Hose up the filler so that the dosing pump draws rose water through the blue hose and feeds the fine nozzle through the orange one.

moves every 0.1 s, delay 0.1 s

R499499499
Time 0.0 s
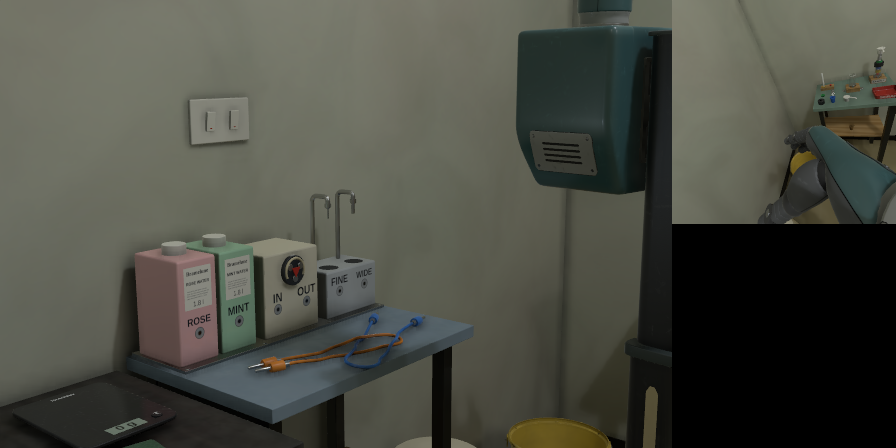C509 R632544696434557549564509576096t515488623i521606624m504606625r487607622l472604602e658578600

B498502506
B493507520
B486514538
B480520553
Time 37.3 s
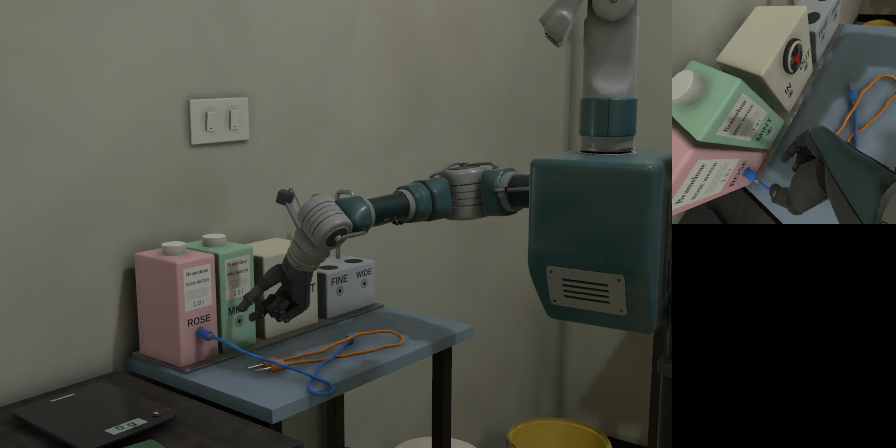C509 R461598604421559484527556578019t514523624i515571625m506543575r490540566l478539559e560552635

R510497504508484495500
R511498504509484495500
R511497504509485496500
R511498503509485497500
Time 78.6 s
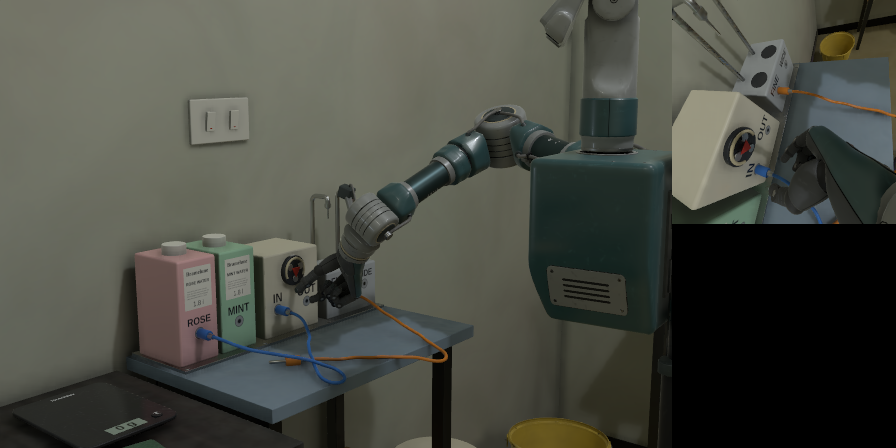C509 R486599634418556509546556569020t515522624i515571625m506543574r490540566l478539559e579526646

R507498484508485493500e500489497
R506499483508485494500e499491497
R507500484508485494500
R507500484509485494500
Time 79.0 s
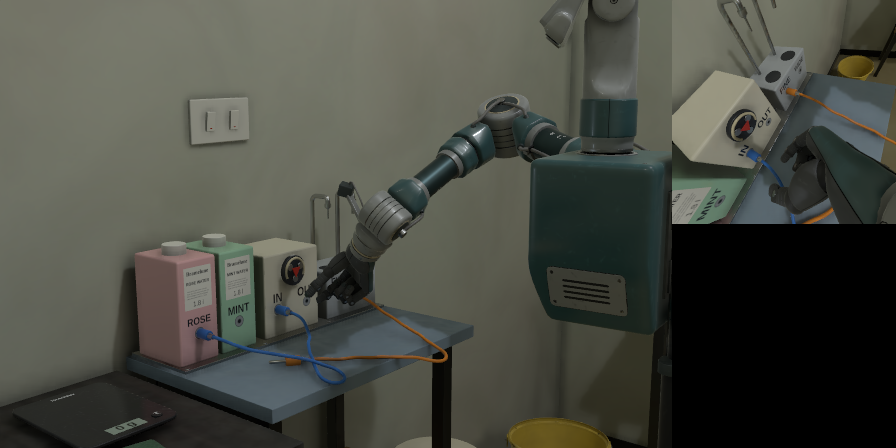C509 R490598627423564498534543584020t515522624i515571625m506543574r490540566l478539559e579522645

R507501484509485494500
R506502483509485495500
R506503483509485496500
R506505483509486496500
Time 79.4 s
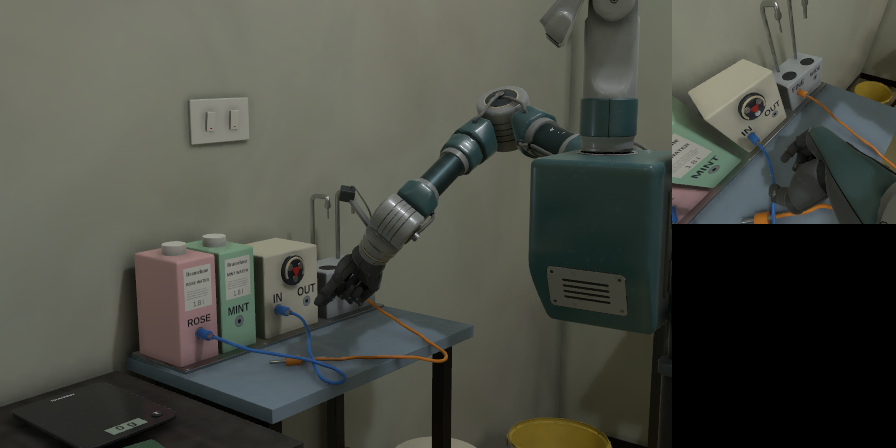C509 R493599620430571490516529594020t515522624i515571625m506543574r490540566l478539559e578519644

R505507484510486496500
R504511484510485497500
R503515484510485498500e492510499
R501522486510487498500e491521502
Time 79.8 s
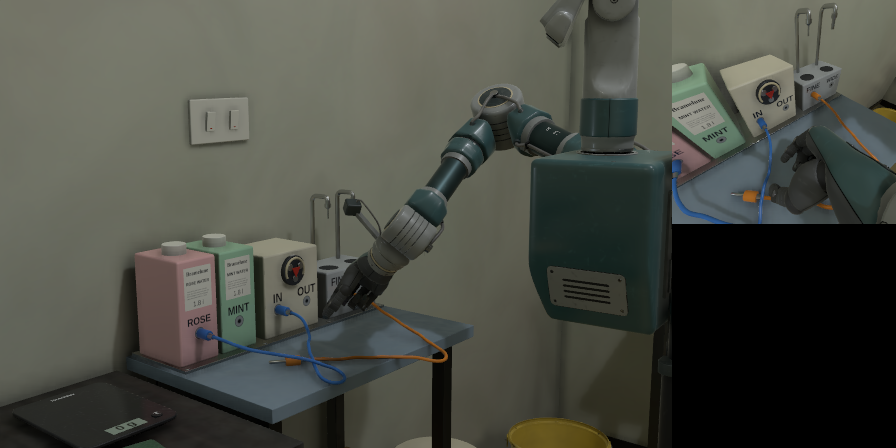C509 R495603613437577486496515599020t515522624i515571625m506543574r490540566l478539559e575518642

R500527489509489499500e488523500
R498524492506492499500
R498518495504495500500
R499510497502497500500
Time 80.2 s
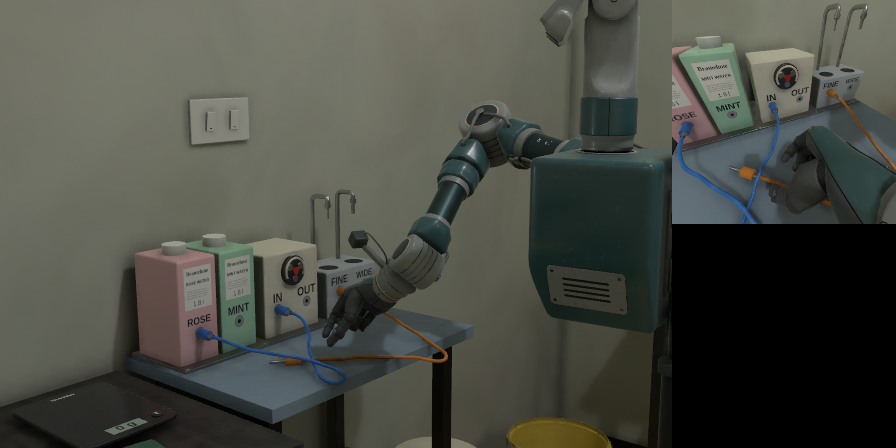C509 R495613609441580485479503598020t515522624i515571625m506543574r490540566l478539559e570526642

hold
hold
R497506498t500503500i500498500
R492512497t500505499i500497499
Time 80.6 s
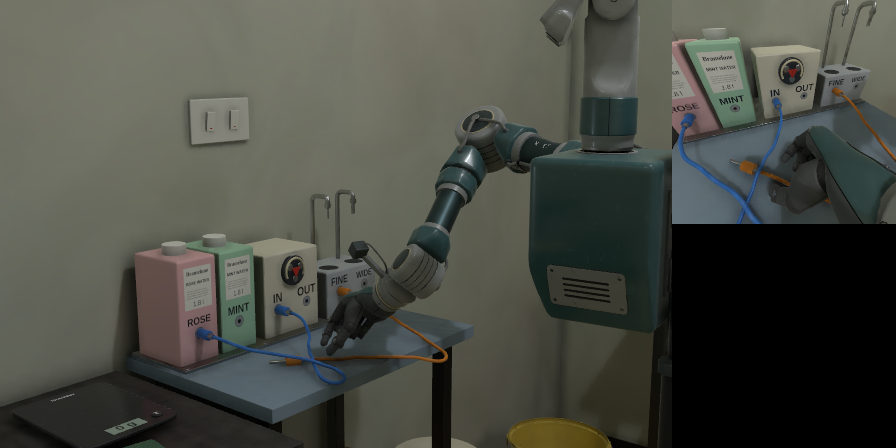C509 R495616608442580485477501597020t515522624i515571625m506543574r490540566l478539559e569528641

R486514496t501515497i502487497m500500497r500500498l501500498
R482511495t500501500i499500500m499500500r501500500l501500500
R481505495t501509498i501491499m500500499r500500499l500500499
R482501495t499493502i499505502m500500502r500500501l500500501
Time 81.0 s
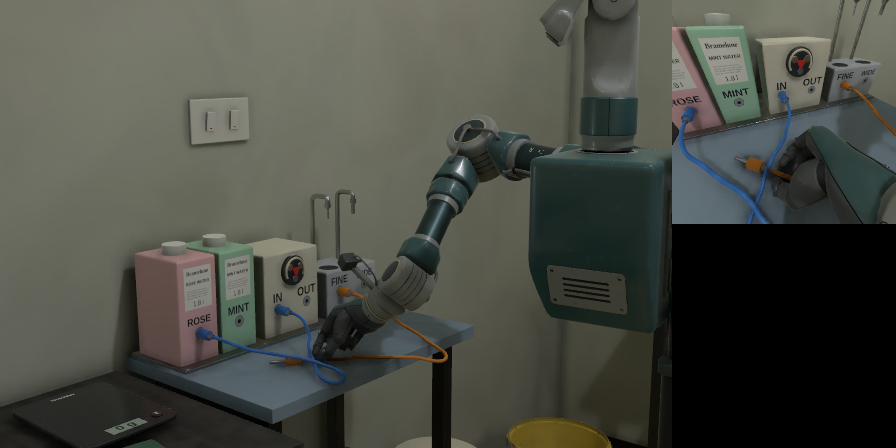C509 R489621607442580485477501597006t516532623i516563624m506543573r490540565l479539558e565533639

R484501495t499494501
R486500496t499491502
R492501497t499492501i499504500
Rt499493501i499503500
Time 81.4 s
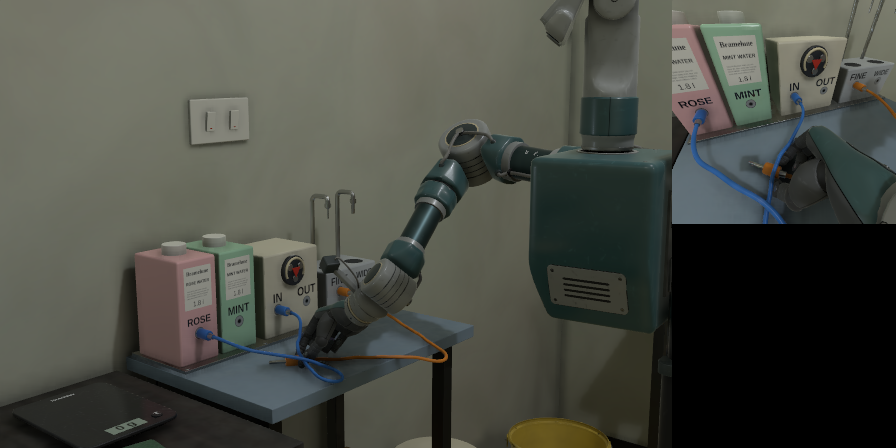C509 R483621606442580485477501597011t516529624i516566625m506543574r490540566l479539559e561534636

Rt498494501i499503500
Rt498500501i499500501
Rt499504500i500497500
Rt499505500i500496500
Rt499506500i500494500
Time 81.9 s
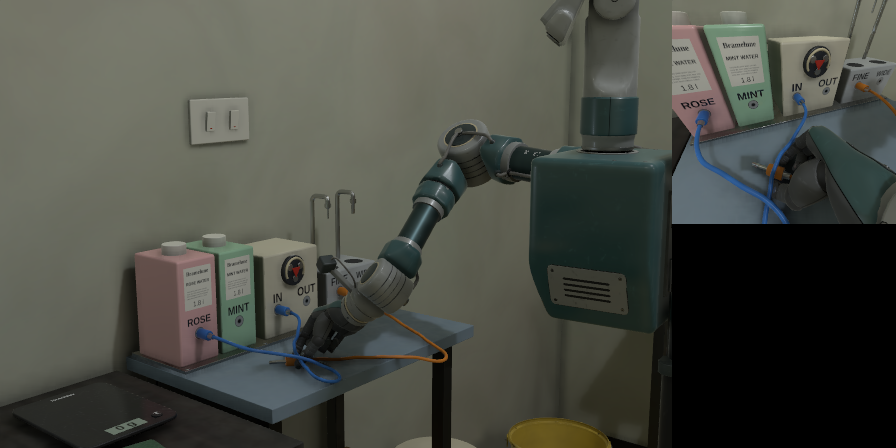C509 R482621606441580485477501597014t516526625i515568626m506543575r490540566l479539559e560534636

Rt499506500
Rt499506500i501495500
Rt499506500i501493500
Rt499504499
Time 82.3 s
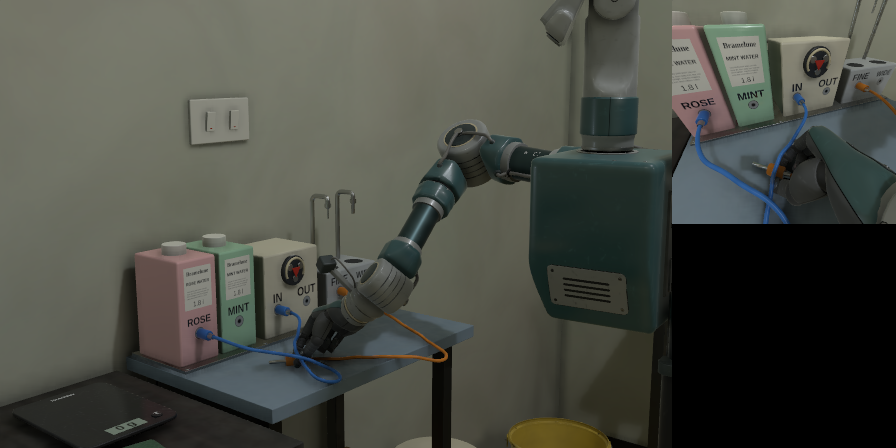C509 R482621606441580485477501597006t516532625i515563626m506543575r490540566l479539559e560534636

Rt500514496i502486496m500500498r500500499l500500499
Rt501527489i504474489m500500497r500500497l501500497
Rt503536483i506465482
Rm500500497r500500497
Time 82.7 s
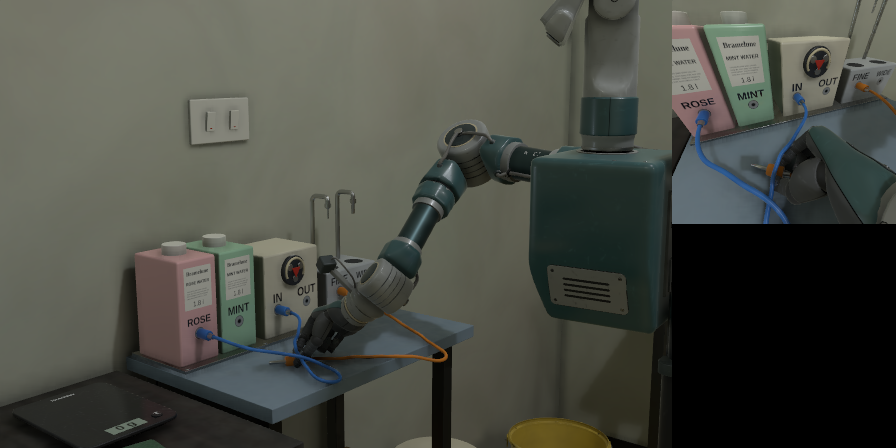C509 R482621606442580485477501597003t516534625i518560626m506544572r490540564l479539558e560534636

Rt503535484m500500497r500500497l501500497
Rm500500497
Rm500500497r500500497
R502501500m500500497r500500497l500500498
R508501503
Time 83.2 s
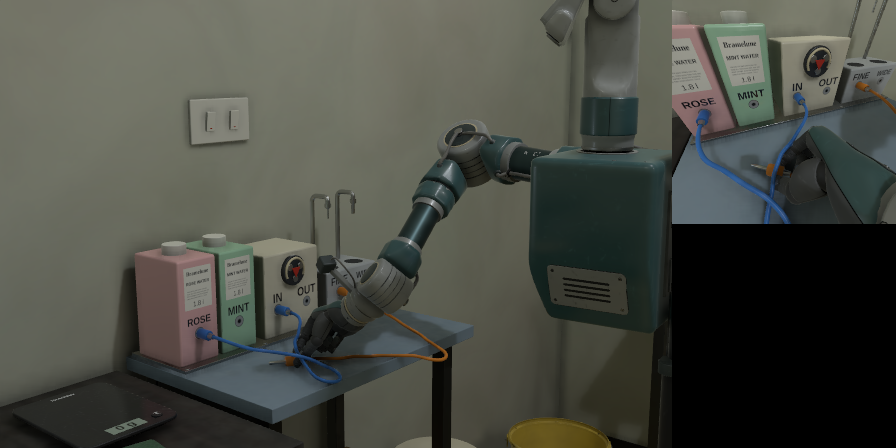C509 R482621605442580485477502597002t516534625i517560626m506544569r490540561l479539555e560534636

R517500507m500500497r500501497l500501498
R528499511e518494513
R534497515500502500500m500500497e527500519
R534493518499507500500t503532486i505469485m500501498r499501499l500501499e532505522
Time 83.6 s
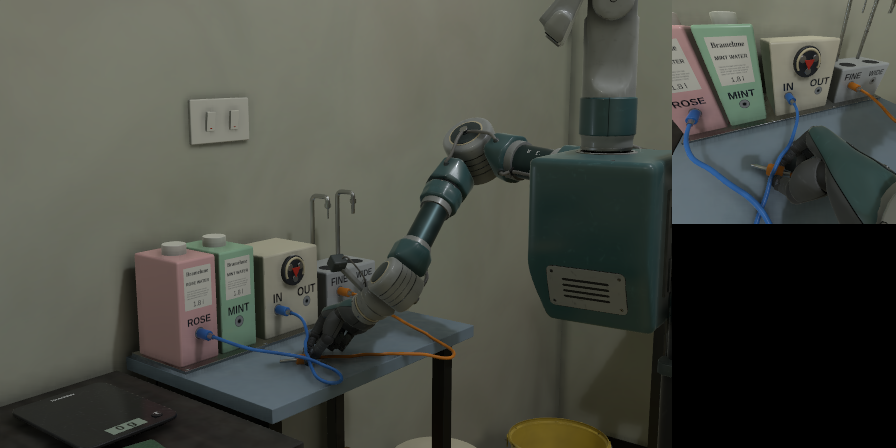C509 R486621607442580485477502597003t516534625i517560626m506544566r491540558l479540552e565533639

R531490519497512500500t502524491i503477490m500501498e529502518
R524490518496515499500t501520494i502481493m500501498
R516489516496517500500i503481493r500501499l500501499
R512489515496518500500t502523491i504478491
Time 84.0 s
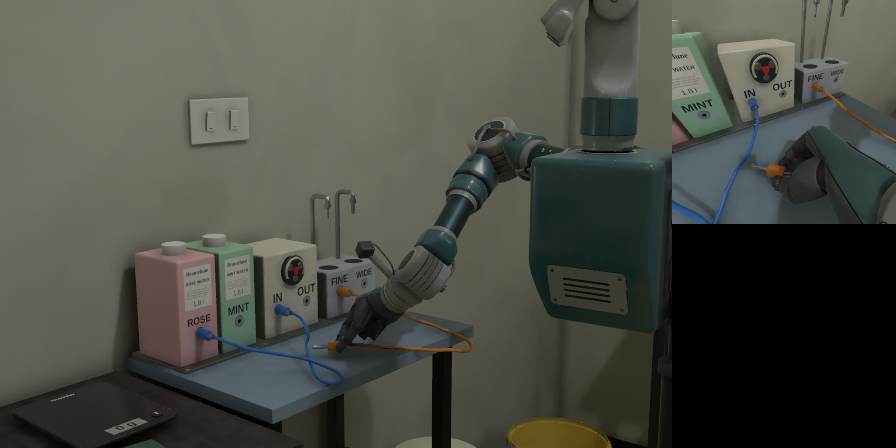C509 R501617617440579491492506600004t515534625i515561626m506545563r490541557l479541551e577533646

R509490515495518500500t502519494i503482494r500502499
R506490515495518501500
R503490516496518501500m500500501
R500491518496518501500
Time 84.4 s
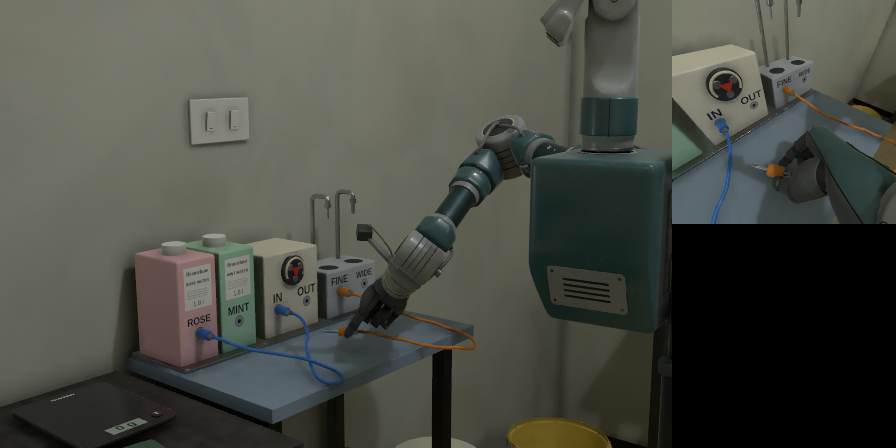C509 R505614624439579500516512598004t514534625i515561626m506545562r490543556l478542550e580532648

R497492519496518502500
R493493521496518502500
R489494523496517502500
R487495522497516502500
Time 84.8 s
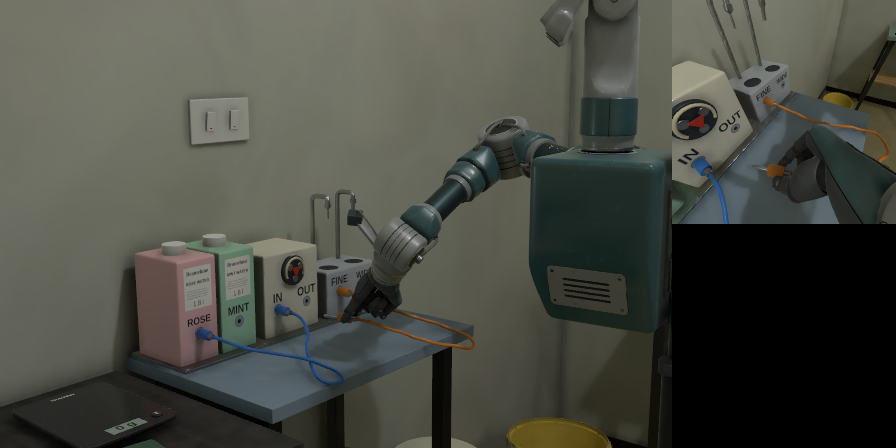C509 R504610634439578513544520588004t514534625i515561626m506545563r490543556l478542550e580533648

R487496520497515502500e492500496
R490497514498511502500
R493497509499507502500
R497498504
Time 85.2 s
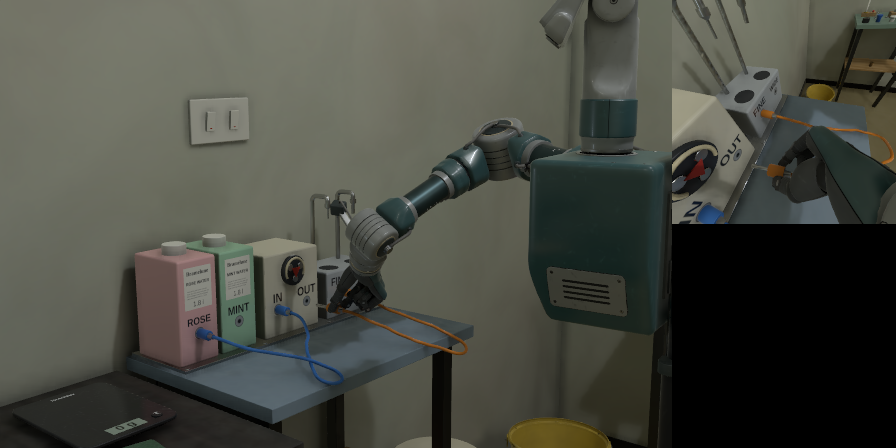C509 R498608643441577523561525575004t514534625i515561626m506545563r490543556l478542550e577533647

R499499501500501500500
hold
hold
R495500502499504499500
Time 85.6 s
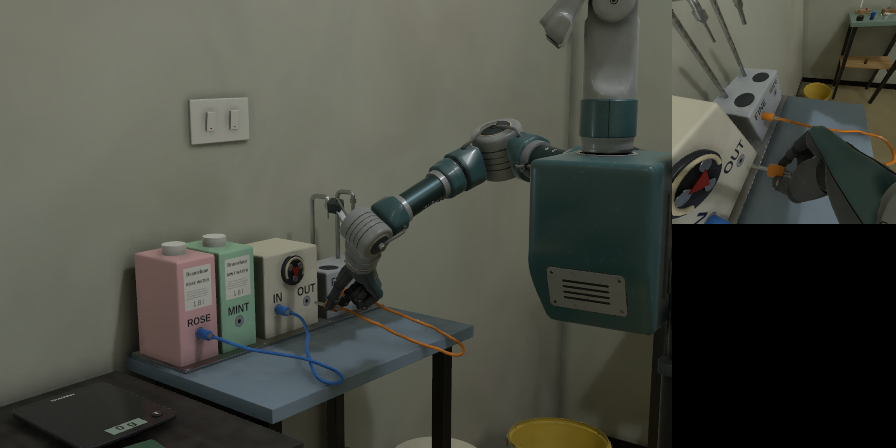C509 R498608645441577524563526573004t514534625i515561626m506545563r490543556l478542550e577533646

R490500505499507499500
R489499505
R493499504
R496499504500500500500
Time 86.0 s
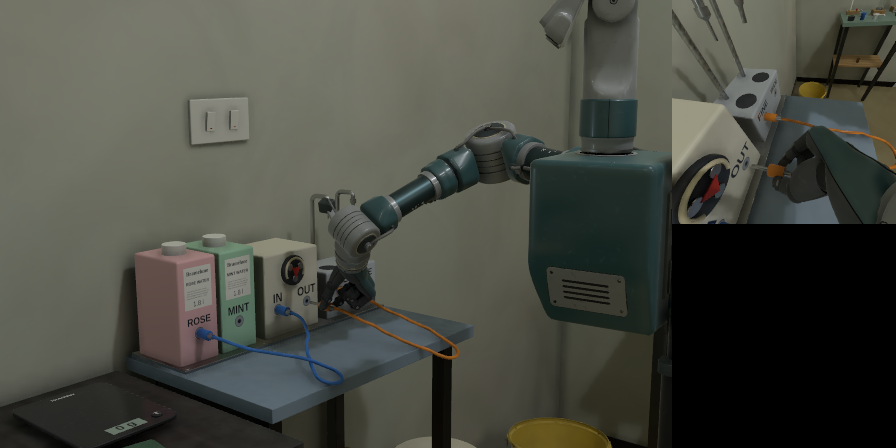C509 R494608647443578527568526569004t514534625i515561626m506545563r490543556l478542550e573534645

R496499504
R495499503
R495499503
R495499502502501502500
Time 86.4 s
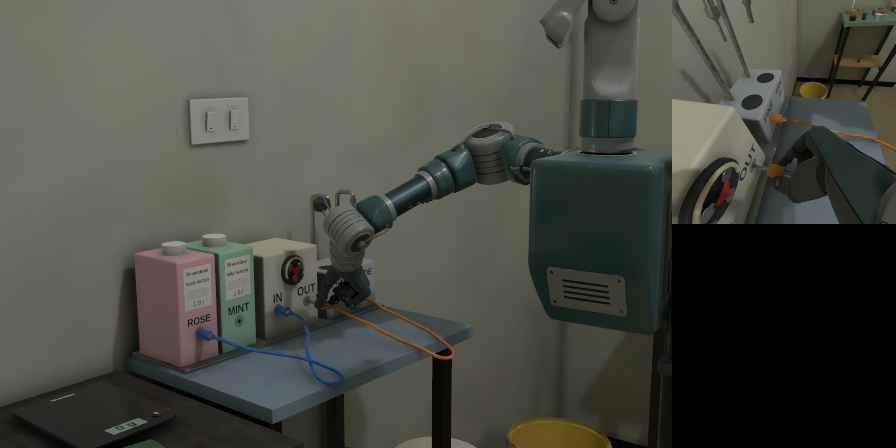C509 R492608649443578527568526569004t514534625i515561626m506545563r490543556l478542550e573535644

R496500501504502505500
R497500501504502507500
R496500502503502507500t504521492i504478491
R495500503503502508500t505524491i505475490
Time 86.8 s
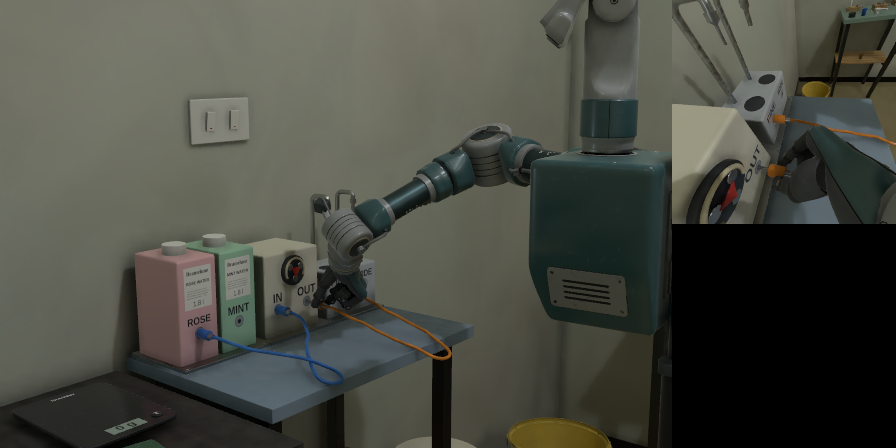C509 R491608650440574531568527568004t513535625i515561626m506545563r490543556l478542550e572536644

R494500503502502509500t506527489i505472488
R493499505500501508500t507529487i506469485
R492498506499500506500t508532485i507466483
R492497506499500503500t507533484i507465482
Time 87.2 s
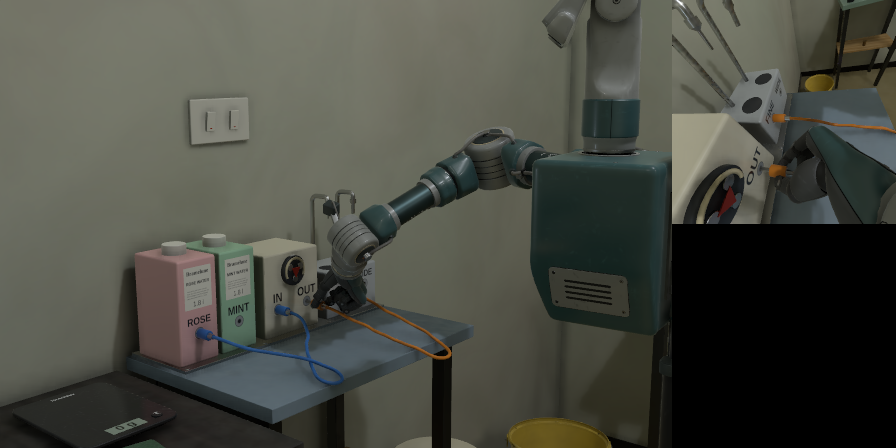C509 R490609651433567534567533567002t512536624i515562626m506545563r490543556l478542550e573537645

R494499502i507465483
hold
hold
R498499499t507532485i507465483
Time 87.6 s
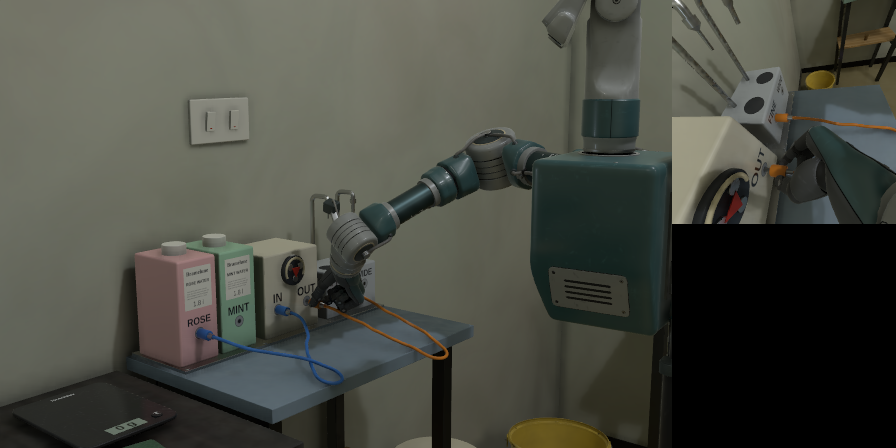C509 R489608652432566533567535566002t511537624i515562626m506545563r490543556l478542550e573538645

R501499497t506523490i505473488m500500502r500499502l500499501
R501499497t504505497i502490496m500499504r500498506l501498505
Rt503493500i500503499m500497508r500499506l501497506
R501498497t502491500i499505499m500499509r500498508l501498507
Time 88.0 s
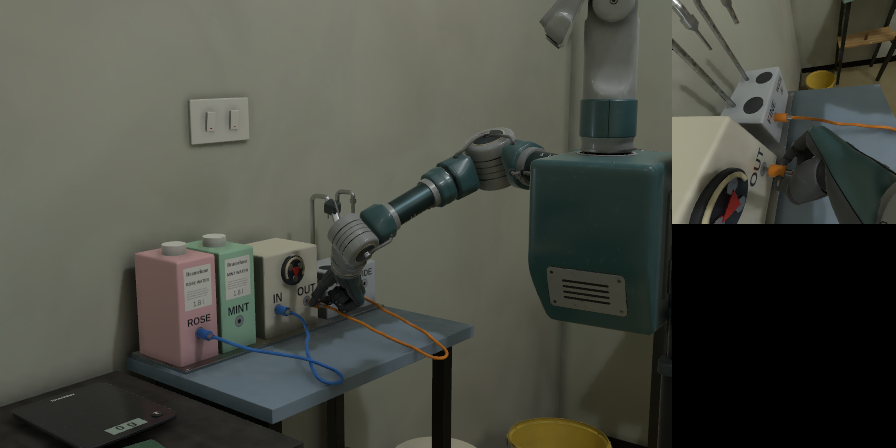C509 R489608652432566533566535566003t513535624i516562626m507545565r490542558l478541552e574538645

R502498496t502492501i499505500
R505500495501498501500i499503500
R508502494502497502500t500499500i500501500m500500502l500500501
R510502494502496502500i500499500r500500501
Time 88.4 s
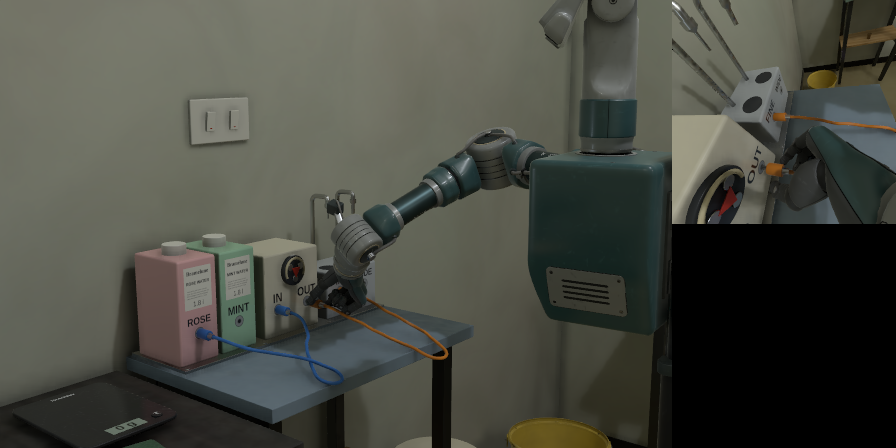C509 R490608650431565533565535567014t515526625i515567625m507543573r490540565l479539559e574537646

R509502494501496502500
R505501496
hold
hold
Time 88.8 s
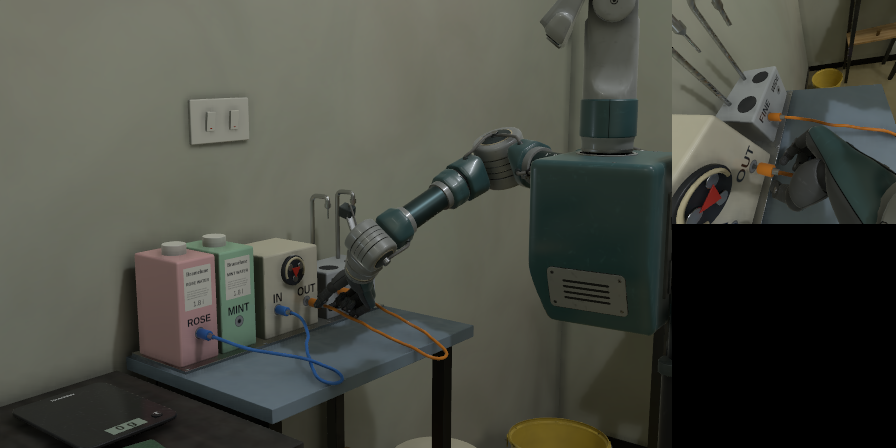C509 R493609649428562530561536571013t515527624i515567625m507543574r490540566l479538559e578538647

Rt500505500i500495500
R500499499501500500500
Ri500494500
Rt500504500i501494500
Rt500504500i501494500
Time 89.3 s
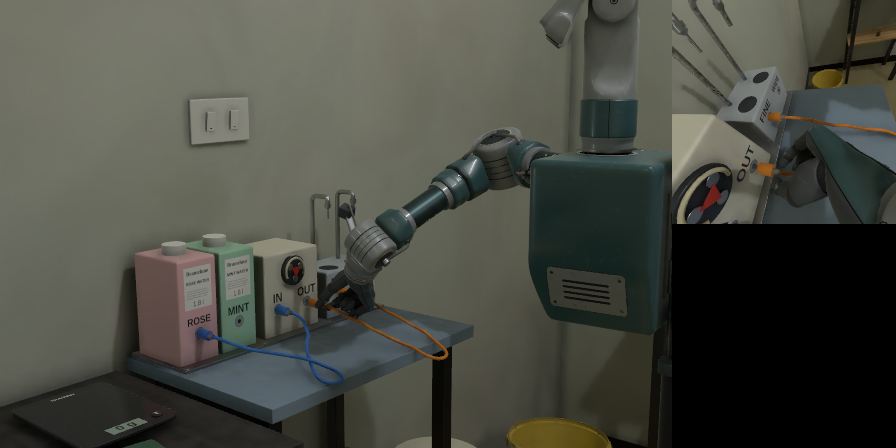C509 R493609649428562531561535571006t515531624i515562626m507543574r490540566l479538559e578538647

Rt500504500i501494500
Rt500504500i501494500
Rt500504500i500499500
Rt500505498i501493497l500501500
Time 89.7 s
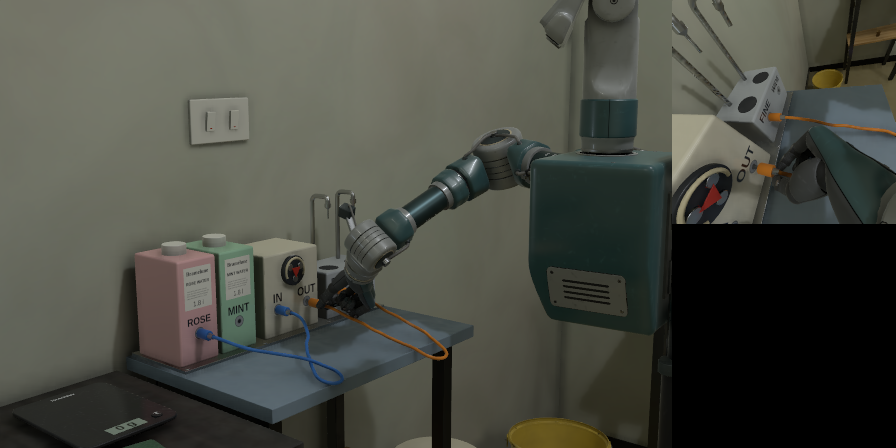C509 R493609649428562531561535571000t515535625i516556627m507543574r490540566l479538559e578538647

Rt501517494i503482492m500500497r500500498l500501498
Rt503528487i506469485r500500497l501500497
Rt503531486i506468484m500500497l501501497
Rm500500497r500500497
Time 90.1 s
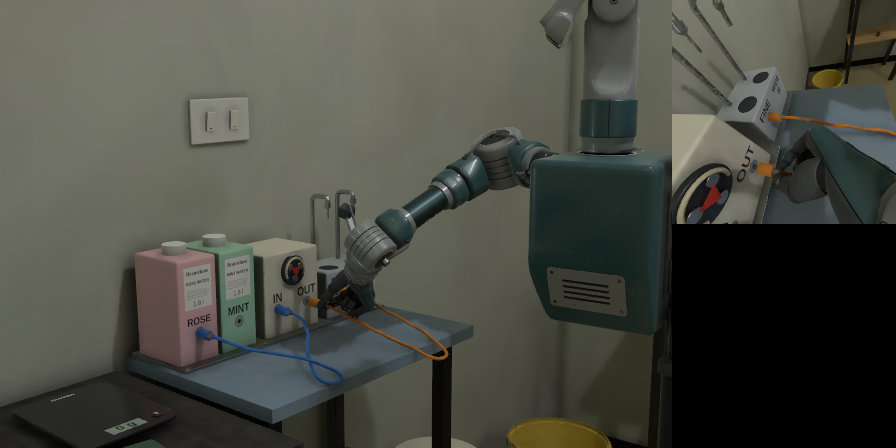C509 R493609649428562531561535571000t515537624i516555626m507543572r490540564l479539557e578538647

Rm500500497r500500497l501501498
Ri506468483m500500497l500500498
R499499500m500500497r500500497l500500498
R499499500499500501500
R498500501498500502500m500500497r500501497l500501498
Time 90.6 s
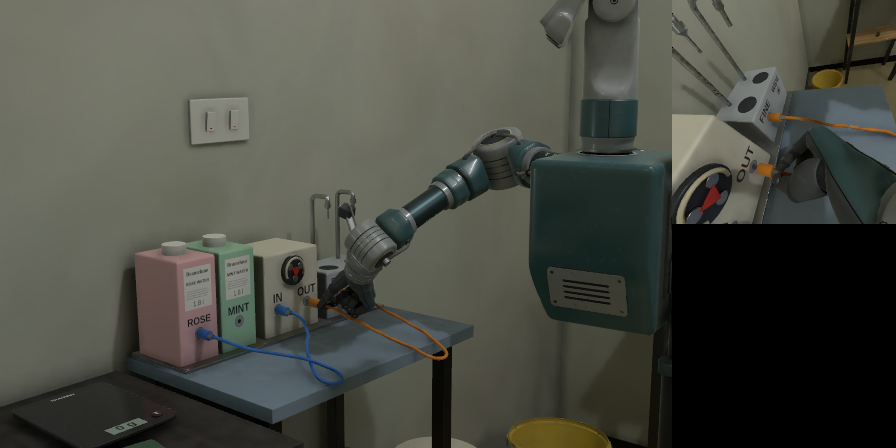C509 R493609649428562531561535571000t515537624i516554626m507543568r490540561l479540554e578538647

R496499503497500503500
R494497505496500503500m500500497r500501498l500501498
R492496507496500504500
R491496509496500505500m500501498r499501498l500501499
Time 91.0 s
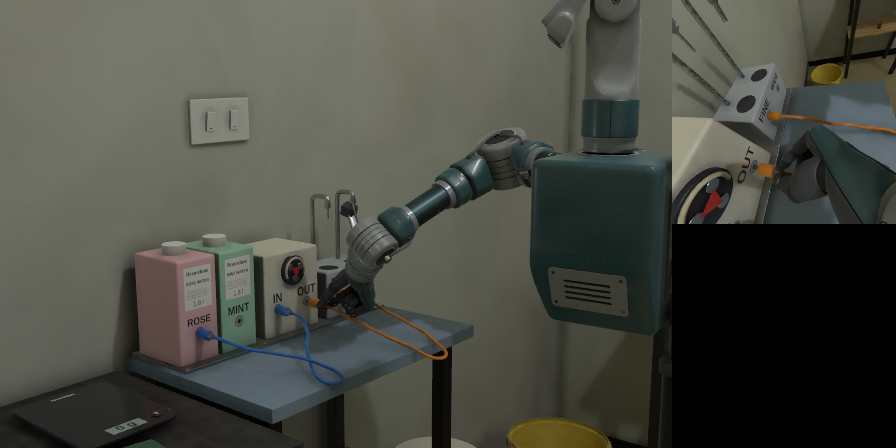C509 R493609649426561528560540570000t515537624i516554626m507543565r490541558l479541552e580538648

R490497509495500506500
R489497509495500506500
R488498510495500507500t509530486m500501499r500502499
R487498510495499507500
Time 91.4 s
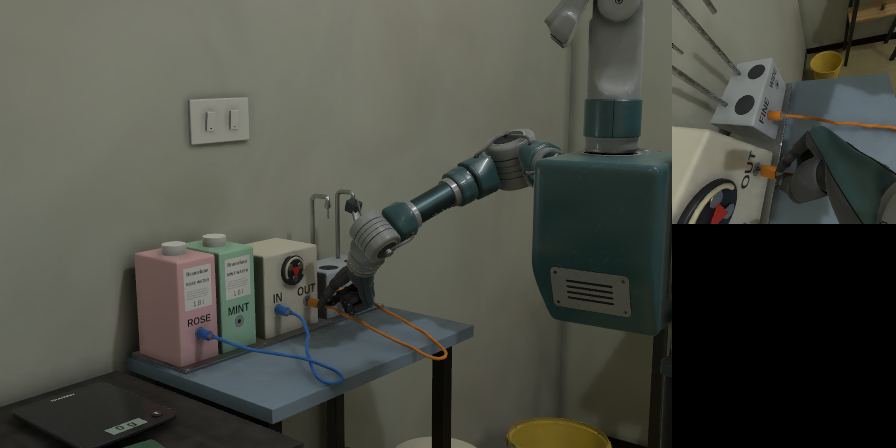C509 R493608650423559523557550565000t509538624i516555626m507544563r490542556l478542551e583539650

R486498511495499507500e508499503
R486499511495500507500
R485499511496500507500
hold
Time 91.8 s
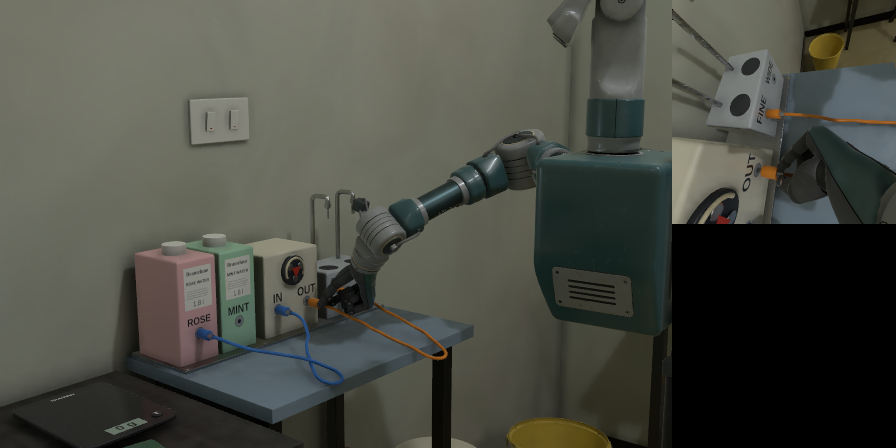C509 R493608651418555518553560560000t508538623i516554626m507545562r490543556l478542551e588539651

hold
hold
R486498508
R486497507
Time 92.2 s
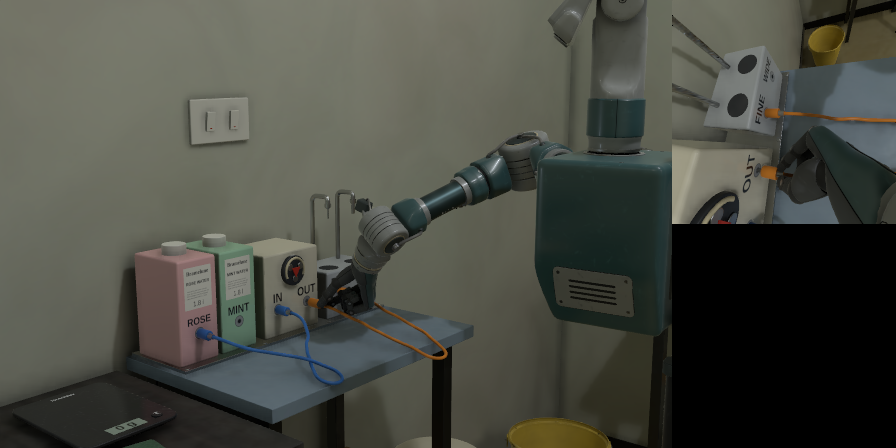C509 R493608651417554516552562558000t508537623i516554626m507545562r490543556l478542551e589540652

R486497506
R486496505
hold
R491497501
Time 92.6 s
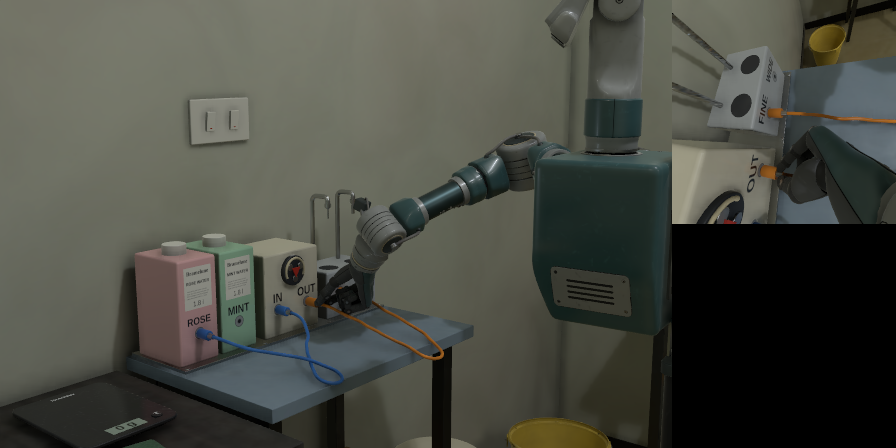C509 R491608652417553517552563558000t508538624i516554626m507545562r490543556l478542551e588540652

hold
R490497501
hold
R491497502
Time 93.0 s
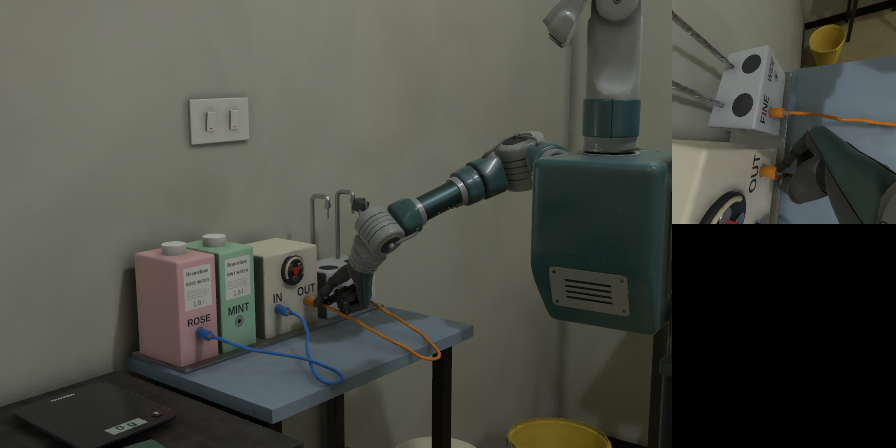C509 R491608652417553517552562558000t508538624i516554626m507545562r490543556l478542551e588540652

hold
hold
R495498500
R499500499
R500501497
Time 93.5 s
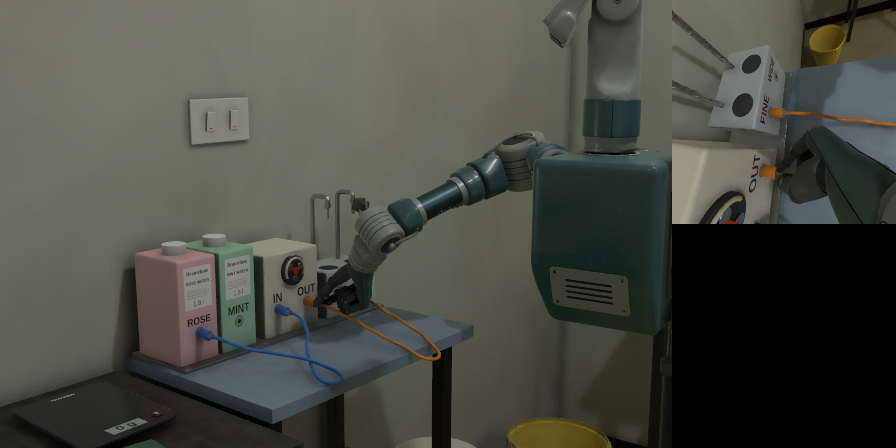C509 R491608652417553517552562558000t508538624i517554626m507545562r490543556l478542551e588540652

R501501496
hold
R500500496
Rt508523491i504478489m500499503r500499502l500499501
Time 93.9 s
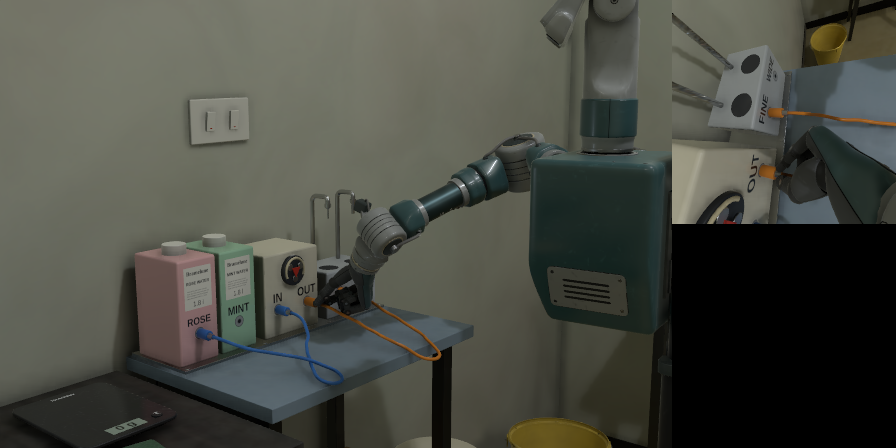C509 R491608652416552517551563559000t510537624i517553626m507545562r490543556l478542551e589540652

Rt506506498i500496497m500498507r500499504l501499503
Rt505495500i498509499m499500508r500498508l501498507
Rt506493501i499510500m499500509r500499505l501498506
Rt505493500i499510500
Rt501496500i499506500r500500502l500499502
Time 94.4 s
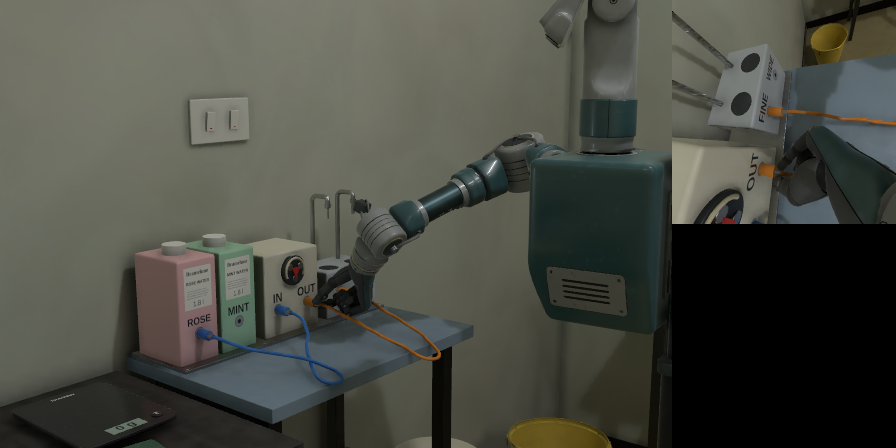C509 R491608651416552517551563559003t514534624i516559625m506544571r490541562l479540557e589540652

Ri500501500l500500502
Rr500500502
Rr500500502
R500499499t500501500r500499501
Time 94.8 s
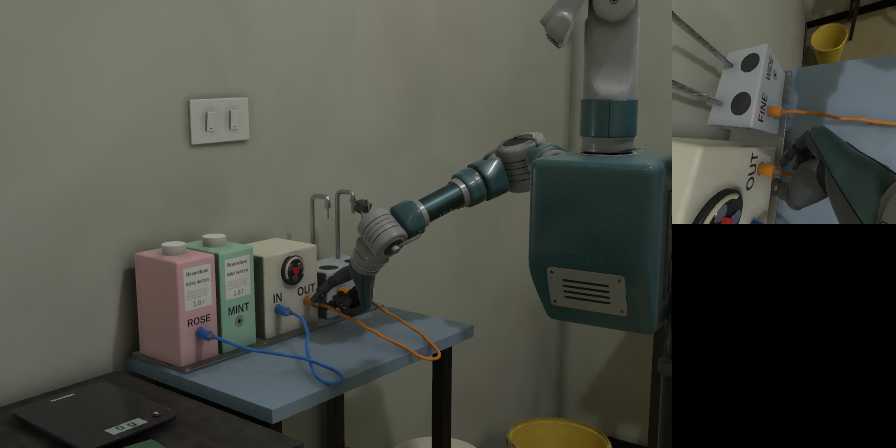C509 R491608651416552517551563559009t515530624i516564625m506544574r490541565l479539560e589540652

Rr500499501
hold
R500499499
hold
R501498499t499496500i499504500
R505493499t499492500i499508500
R511485498
R519475495501499498500
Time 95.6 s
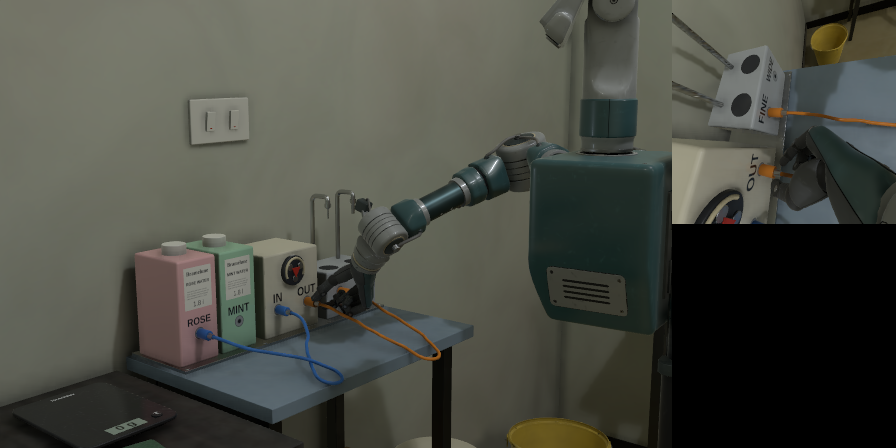C509 R492607651416552517551563559013t515527624i515567625m506544574r490540566l479539560e590539652

R525468490501499496500
R528466480502498493500
R528468471504496490500e509474499
R528469466505496488500
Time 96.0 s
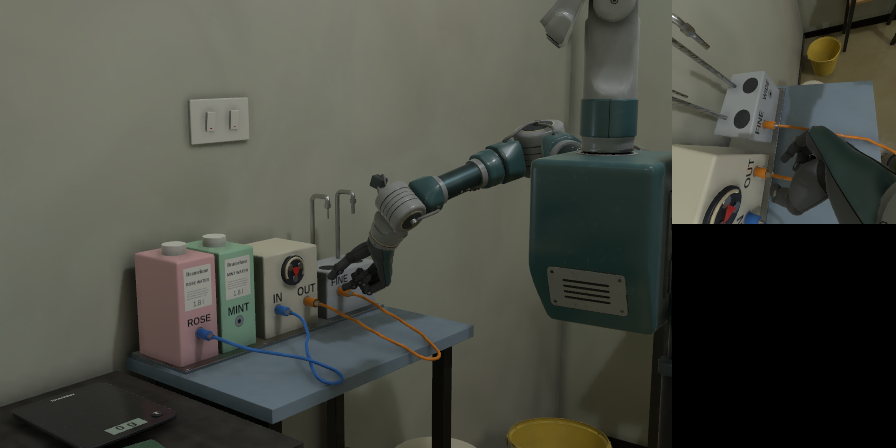C509 R502595647419556516553559561020t514523624i515571625m506544574r490540566l479539560e598533654

R527470464504496487500
R525473466503497487500
R523475470503497489500
R517481477503498491500
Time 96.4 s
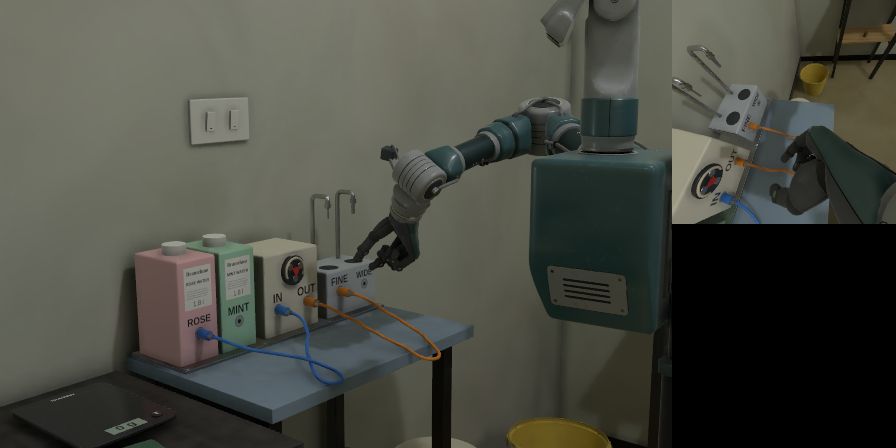C509 R513584635428567515557547567020t514523624i515571625m506544574r490540566l479539560e598522652

R511488484502499494500
R505494491501499496500
R502498496
R500499499500500500500
